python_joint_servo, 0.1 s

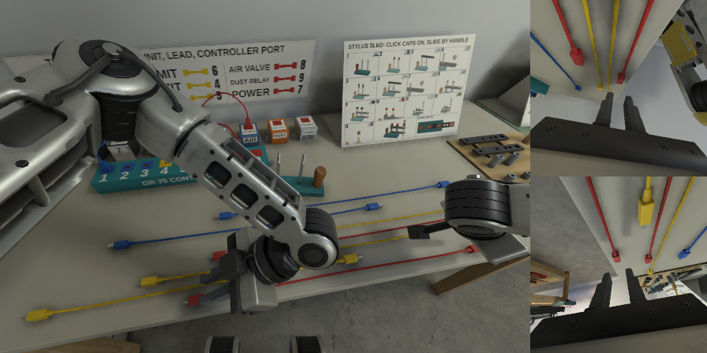R joints 98 75 -129 133 43 -102 -35, 307 -425 66, 12 -68 -72, 99 17 0, 26. L joints 93 -8 -121 109 111 -101 32, 219 95 64, -13 75 -64, -99 -16 0, 20. Torso joints 366. Base. Head 0 48. Camera 119 0 458, 67 0 -74, 0 -100 0
right.servo_j([1.702, 1.306, -2.246, 2.323, 0.753, -1.779, -0.607])
right.gripper.move(0.026)
left.servo_j([1.628, -0.132, -2.107, 1.901, 1.932, -1.771, 0.558])
left.gripper.move(0.020)
torso.move(0.366)
base.move(0.000, 0.000, 0.000)
head.move(-0.001, 0.839)

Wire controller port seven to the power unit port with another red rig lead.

right.servo_j([1.696, 1.306, -2.249, 2.313, 0.748, -1.769, -0.608])
left.servo_j([1.622, -0.129, -2.115, 1.904, 1.923, -1.766, 0.560])
